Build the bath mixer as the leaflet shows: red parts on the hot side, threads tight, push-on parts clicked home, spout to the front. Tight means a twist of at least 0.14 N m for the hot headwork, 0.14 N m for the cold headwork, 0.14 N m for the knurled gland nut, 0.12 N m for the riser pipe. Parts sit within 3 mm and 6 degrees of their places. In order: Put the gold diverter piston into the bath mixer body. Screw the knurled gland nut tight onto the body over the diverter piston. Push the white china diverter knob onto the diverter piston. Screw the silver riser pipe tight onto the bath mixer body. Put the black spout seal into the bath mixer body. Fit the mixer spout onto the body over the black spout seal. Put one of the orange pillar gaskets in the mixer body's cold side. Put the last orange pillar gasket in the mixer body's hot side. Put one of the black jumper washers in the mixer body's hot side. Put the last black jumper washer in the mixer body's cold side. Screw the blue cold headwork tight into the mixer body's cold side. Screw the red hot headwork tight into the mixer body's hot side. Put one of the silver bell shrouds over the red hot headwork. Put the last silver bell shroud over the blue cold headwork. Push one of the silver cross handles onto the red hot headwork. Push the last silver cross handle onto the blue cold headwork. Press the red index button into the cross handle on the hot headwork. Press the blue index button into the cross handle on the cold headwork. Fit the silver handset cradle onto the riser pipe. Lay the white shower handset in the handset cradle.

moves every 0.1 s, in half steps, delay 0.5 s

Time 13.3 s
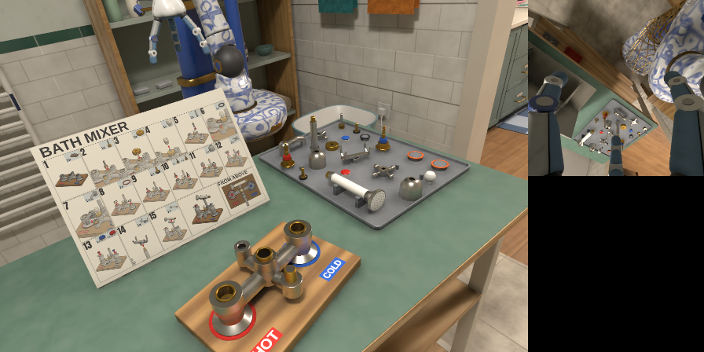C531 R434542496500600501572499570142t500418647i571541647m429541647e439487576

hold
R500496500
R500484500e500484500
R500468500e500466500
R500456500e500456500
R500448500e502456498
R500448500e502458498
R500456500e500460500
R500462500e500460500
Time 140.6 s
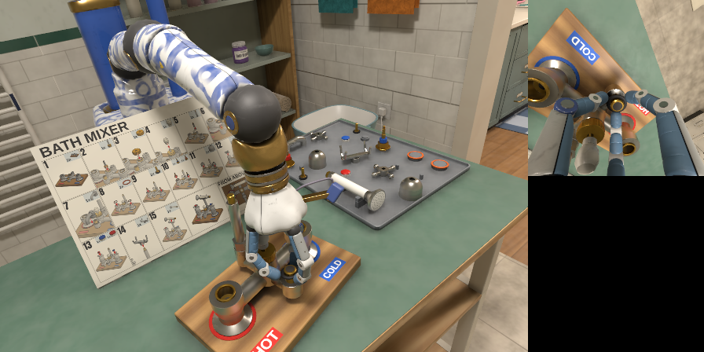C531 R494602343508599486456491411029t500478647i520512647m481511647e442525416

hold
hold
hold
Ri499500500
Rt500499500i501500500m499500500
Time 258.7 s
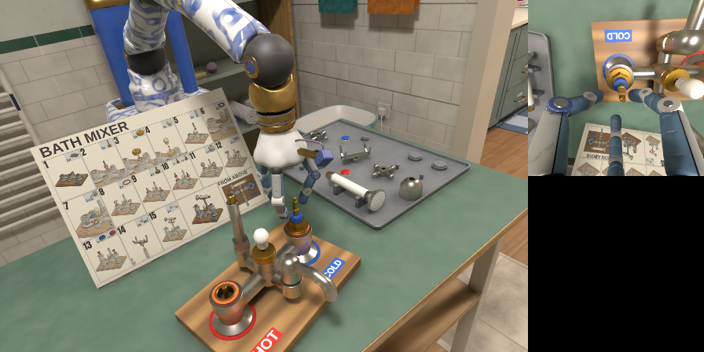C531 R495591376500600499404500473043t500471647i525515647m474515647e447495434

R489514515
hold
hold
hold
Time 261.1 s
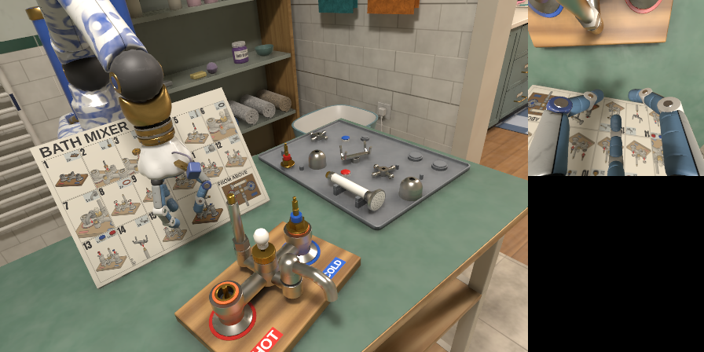C531 R447591375500600500403500474042t500471647i525515647m475515647e404478423

R580506592500470500500
R579508594500470500500e537506521
R577508594502468500500e537510521
R572506593502468500500e540510524
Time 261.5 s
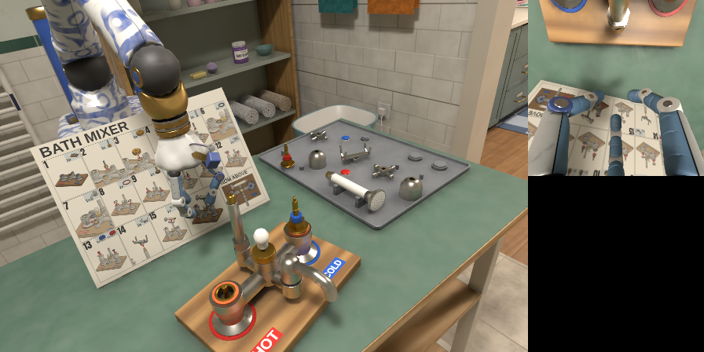C531 R454591383500600500406500465040t500472647i524514647m475514646e408477426

R571506598500470498500e541512528
R568506600500470498500
R562506603502468500500
R553508609502468500500
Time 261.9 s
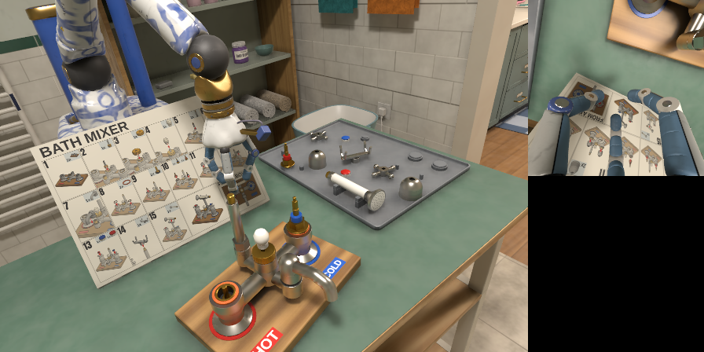C531 R472593403500600499417499444040t500472647i524514647m476514647e417478432

R541508610500470498500
R531508612500472498500
R522512606500474500500
R514520579500480500500
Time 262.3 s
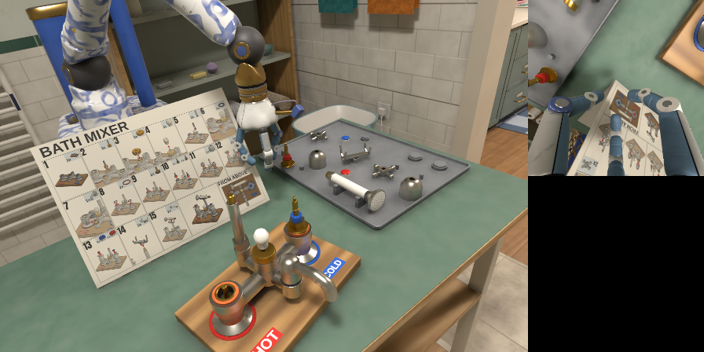C531 R487595424500600500432500427040t500472647i524514647m476514647e426480438

R508524547502488500500
R502516520
hold
hold
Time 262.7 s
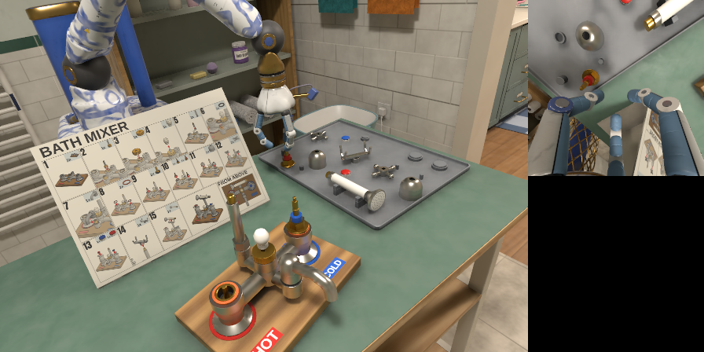C531 R497596447500600500451500413040t500472647i524514647m476514647e434483447

R500498500
hold
hold
R498520498498500500500e509512494
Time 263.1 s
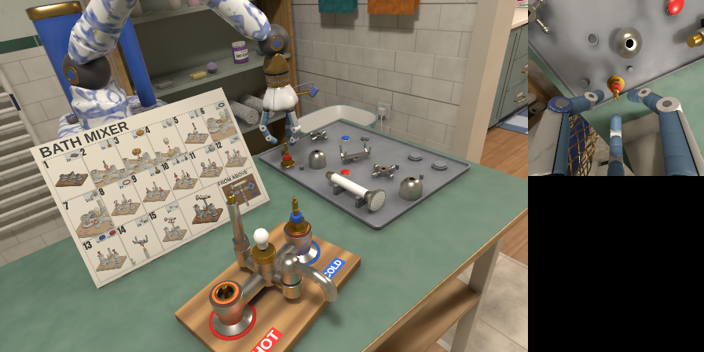C531 R499601459500600500460500408040t500472647i524514647m476514647e438485451

R498542498
R500560500498500502500
R500566500
R498556500
R500538500
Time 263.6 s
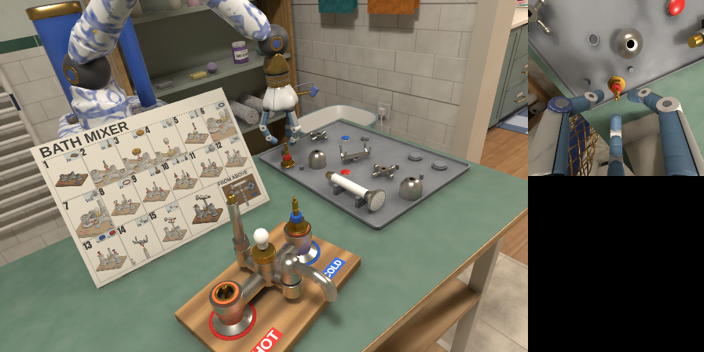C531 R499601460500600500460500408040t500472647i524514647m476514647e438485451

R500518500
hold
hold
Rt500503500i497498500m502499500
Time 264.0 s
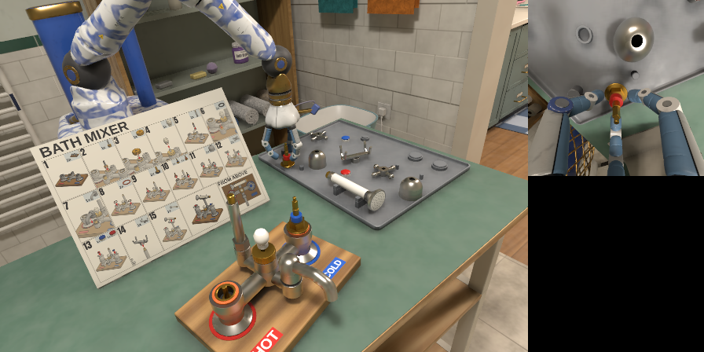C531 R499615459498600499460499408040t500472647i524514647m476514647e445493451

Rt500505500i495497500m504498500
Rt500505500i495497500m504498500
Rt500505500i497499500m504498500
Rt500506500i499500499m504498500
Rt500506500i500500499m504498500
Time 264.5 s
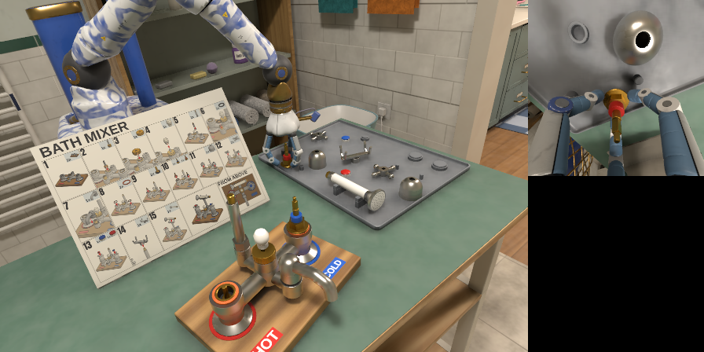C531 R499618459499600499460499408040t500472647i524514647m476514647e446495451

Rt500506499m504498500
Rt500507499m504497500
R500500498t500502499i499499500m501499499
R500486498t500506497i493496497m507495496
